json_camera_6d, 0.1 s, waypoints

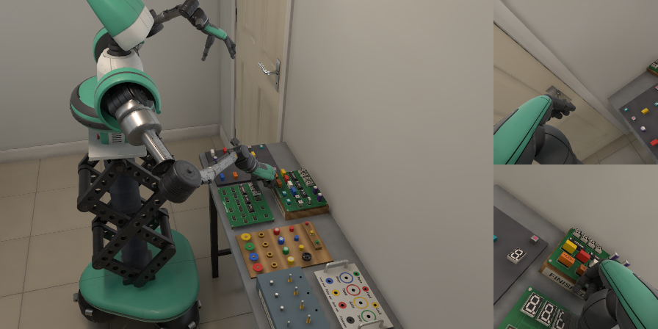R 63 84 1726, 0 76 65, 96 -18 21, 19, tips 14 23 124, 15 71 125, 7 43 74, -10 40 66, -22 39 59. L -112 -425 1816, -3 81 59, -96 14 -23, 96, tips 15 12 123, 21 -106 124, 4 -106 125, -13 -107 122, -28 -104 102. Base. Camera 1119, 2 -81 -59
{"right": {"position": [0.063, 0.084, 1.726], "rotation": [-0.281, -0.623, 0.730, 0.960, -0.183, 0.213], "gripper": 0.019, "thumb": [0.014, 0.023, 0.124], "index": [0.015, 0.071, 0.125], "middle": [0.007, 0.043, 0.074], "ring": [-0.010, 0.040, 0.066], "little": [-0.022, 0.039, 0.059]}, "left": {"position": [-0.112, -0.425, 1.816], "rotation": [0.268, 0.573, -0.774, -0.963, 0.139, -0.231], "gripper": 0.096, "thumb": [0.015, 0.012, 0.123], "index": [0.021, -0.106, 0.124], "middle": [0.004, -0.106, 0.125], "ring": [-0.013, -0.107, 0.122], "little": [-0.028, -0.104, 0.102]}, "base": [0.000, 0.000, 0.000]}

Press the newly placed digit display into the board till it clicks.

{"right": {"position": [0.063, 0.096, 1.732], "rotation": [-0.281, -0.623, 0.730, 0.960, -0.183, 0.213], "gripper": 0.019, "thumb": [0.014, 0.023, 0.124], "index": [0.015, 0.070, 0.125], "middle": [0.007, 0.043, 0.074], "ring": [-0.010, 0.040, 0.066], "little": [-0.021, 0.039, 0.058]}, "left": {"position": [-0.111, -0.425, 1.817], "rotation": [0.268, 0.573, -0.774, -0.963, 0.139, -0.231], "gripper": 0.096, "thumb": [0.015, 0.012, 0.123], "index": [0.021, -0.106, 0.124], "middle": [0.004, -0.106, 0.125], "ring": [-0.013, -0.107, 0.122], "little": [-0.028, -0.104, 0.102]}, "base": [0.000, 0.000, 0.000]}
